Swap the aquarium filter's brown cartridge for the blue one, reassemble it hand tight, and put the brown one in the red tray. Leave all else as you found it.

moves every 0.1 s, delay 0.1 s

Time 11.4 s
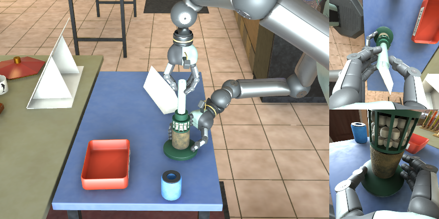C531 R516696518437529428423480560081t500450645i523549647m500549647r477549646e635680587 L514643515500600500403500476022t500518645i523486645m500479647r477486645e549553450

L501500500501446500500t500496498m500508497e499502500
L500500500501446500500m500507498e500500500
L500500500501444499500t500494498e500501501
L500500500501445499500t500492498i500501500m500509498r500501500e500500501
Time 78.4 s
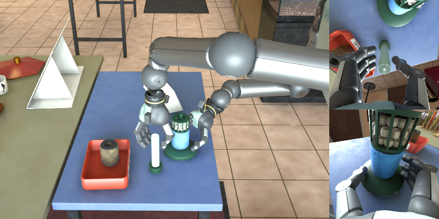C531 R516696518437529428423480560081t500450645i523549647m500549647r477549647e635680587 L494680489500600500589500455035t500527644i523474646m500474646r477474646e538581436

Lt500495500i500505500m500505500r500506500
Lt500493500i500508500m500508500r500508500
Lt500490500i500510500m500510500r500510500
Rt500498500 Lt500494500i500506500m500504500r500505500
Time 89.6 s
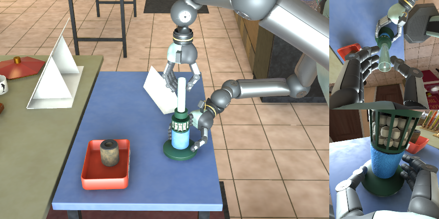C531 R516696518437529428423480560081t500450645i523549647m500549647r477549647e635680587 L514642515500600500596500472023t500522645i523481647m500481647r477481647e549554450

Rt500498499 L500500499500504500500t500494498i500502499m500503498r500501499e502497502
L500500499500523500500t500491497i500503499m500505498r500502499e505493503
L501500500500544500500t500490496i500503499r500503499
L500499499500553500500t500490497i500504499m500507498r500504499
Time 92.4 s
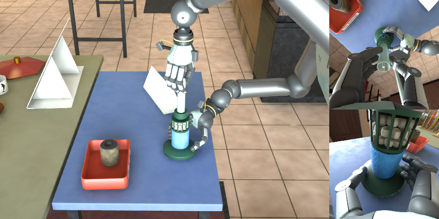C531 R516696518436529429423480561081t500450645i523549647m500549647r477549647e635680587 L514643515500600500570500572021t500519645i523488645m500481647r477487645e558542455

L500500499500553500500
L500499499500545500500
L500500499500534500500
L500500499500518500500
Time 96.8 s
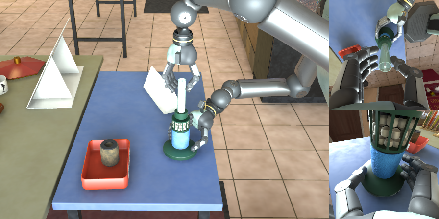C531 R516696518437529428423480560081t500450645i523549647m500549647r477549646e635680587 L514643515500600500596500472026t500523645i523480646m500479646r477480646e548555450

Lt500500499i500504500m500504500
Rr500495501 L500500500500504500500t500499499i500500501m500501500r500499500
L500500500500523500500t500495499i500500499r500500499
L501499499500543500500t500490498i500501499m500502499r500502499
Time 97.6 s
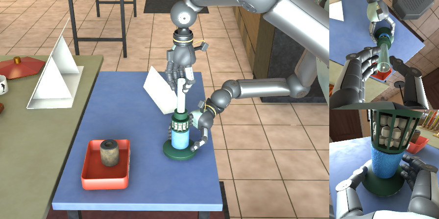C531 R516696518436529429423480560081t500450645i523549647m500549647r477549647e635680587 L514643515500600500542500409021t500519645i523485645m500481646r477486645e551550451

L499499500499555500500i500502500r500502500
L499500500500554500500
Rt500497500r500494500 L499499501500555501500t500491497
L499499501500555501500
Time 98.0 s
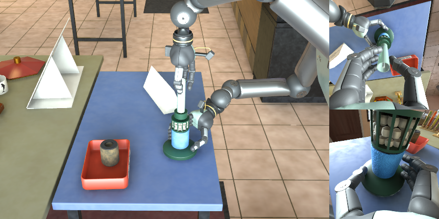C531 R516696518436529429423480561081t500450645i523549647m500549647r477549647e635680587 L514643515500600500463500407021t500519645i523487645m500480646r477488645e555545454

L499500501500556500500t500490497i500501500m500509498r500501500e502498504
L499499501500556500500e498502500
L500499501500556501500e499501501
L500500501500555501500t500492497e501500502
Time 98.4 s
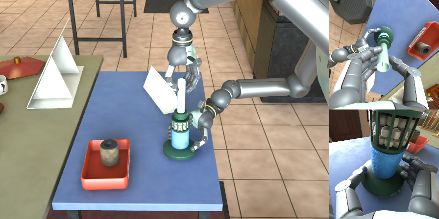C531 R516696518436529429423480561081t500450645i523549647m500549647r477549647e635680587 L514643515500600500406500466021t500518645i523487645m500479647r477489645e557543455

L501500501500554500500t500494497m500507498r500499500e501500503
L501499501500556500500t500495498i500499500e501500503
L501500501500556501500m500506498e500500502
Rt500498500 L501500500500554501500m500508497e499501500
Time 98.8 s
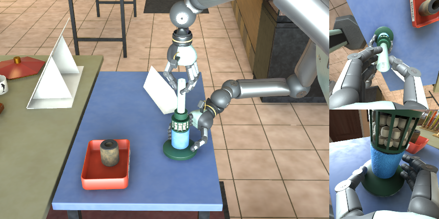C531 R516696518436529429423480560081t500450645i523549647m500549647r477549647e635680587 L514643515500600500417500556021t500518645i523487645m500479647r477488645e557543455

L501499500500554501500e498502500
Rr500495500 L500500500500555500500t500493498m500509498e499501501
L500500499500555500500i500501500e500500502
L501499499500555501500t500492497m500510498r500501500e500501500
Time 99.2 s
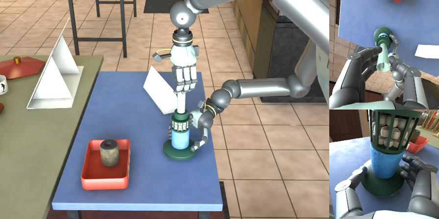C531 R516696518436529429423480561081t500450645i523549647m500549647r477549647e635680587 L514643515500600500484500599021t500518645i523487645m500479647r477488645e557543455

L501500499500555501500e499502499
L500500499500554500500e499501501
L500500499500555500500t500493498m500507498e500500501
L500500499500555501500t500494498i500499500r500499500
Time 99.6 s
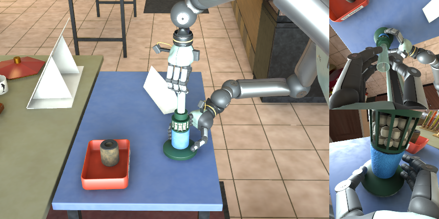C531 R516696518436529429423480561081t500450645i523549647m500549647r477549646e635680587 L514643515500600500562500578021t500518645i523488645m500480647r477489645e557543455

L500500499500554501500t500495498
L500500499500553500500
L499500499500545500500m500508498r500499501
L499500499500534500500t500494498
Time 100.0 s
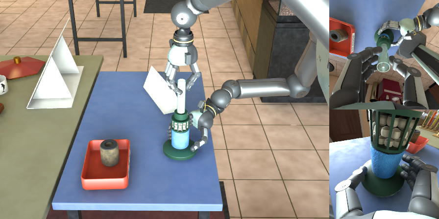C531 R516696518436529429423480561081t500450645i523549647m500549647r477549646e635680587 L514644515500600500599500515021t500519645i523487645m500480647r477488645e562539458

L499500499500519500500t500492498m500508498r500501500
Lt500491497i500501500
Rt500498500
Lt500492497
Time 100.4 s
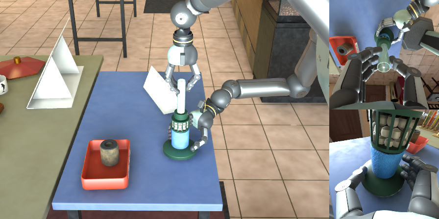C531 R516696518436529429423480561081t500450645i523549647m500549647r477549646e634680587 L514644515501600500600499497021t500519645i523487645m500481647r477488645e563538459

Lt500494498i500499500m500506498
L500500499500498500500t500498499i500499500m500502499
L500500499500496500500t500501500m500499500r500499500
Li500499500
L500500499500495500500t500501500i500499500m500499500r500498500
L499500499500478500500t500501500i500498500m500499500r500498500
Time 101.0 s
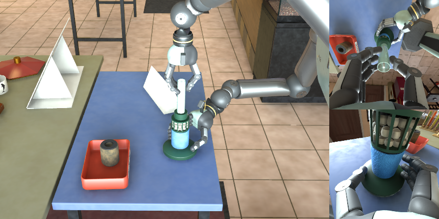C531 R516696518436529429423480561081t500450645i523549647m500549647r477549646e634680587 L514644515501600500600499501024t500521645i523486645m500479647r477488645e562538459

L499499499500459500500t500503500i500496500m500497500r500496500
L499499499501449500500t500506500i500492501m500494500r500491501
L500500500501446500500t500506500i500492501m500496500r500491501
Rr500494501 L501500499500445500500i500493501m500499500r500492501
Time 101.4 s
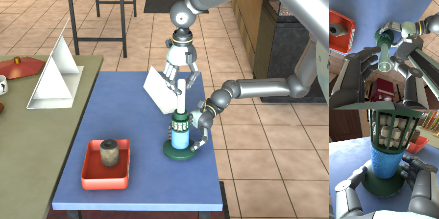C531 R516696518436529429423480560081t500450645i523549647m500549647r477549646e634680587 L514643515500600500587500550029t500524645i523483645m500477647r477484646e559541456

L501500499500445500500t500501500
L500500499500445500500
L500500499500446499500
L501500499500446499500
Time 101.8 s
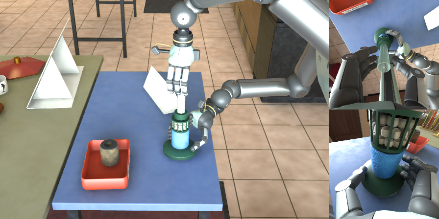C531 R516696518436529429423480560081t500450645i523549647m500549647r477549647e635680587 L514643515500600500521500598034t500527645i523476646m500475647r477476646e554547453

Rr500494500 L501500499500445500500
L500500499500445500500
L500500499501446500500
L500500500501445500500e497505500
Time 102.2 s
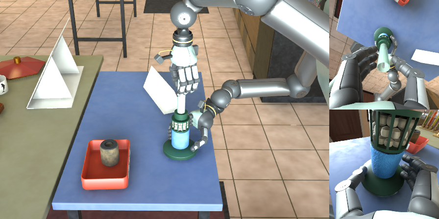C531 R516696518436529429423480560081t500450645i523549647m500549647r477549647e635680587 L514643515500600500443500582034t500527645i523476646m500476647r477476646e550552451

L501499499500446500500e501499503
L501499499500445500500e501499503
L501500500501445499500e500500502
L500500499501445499500e499501502
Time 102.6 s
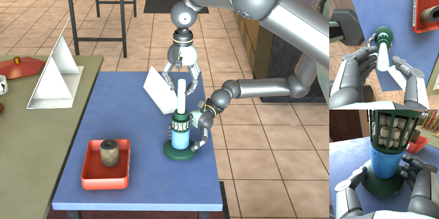C531 R516696518436529429423480560082t500450645i523549647m500549647r477548647e635680587 L514643515499600500401500513034t500527645i523476646m500476647r477476646e549554450

Rr500495500 L500499499500445500500e500500502
L500500499500445500500e499501502
L501500499500445500500e500501501
Rt500499500 L501500499501446500500e500500501
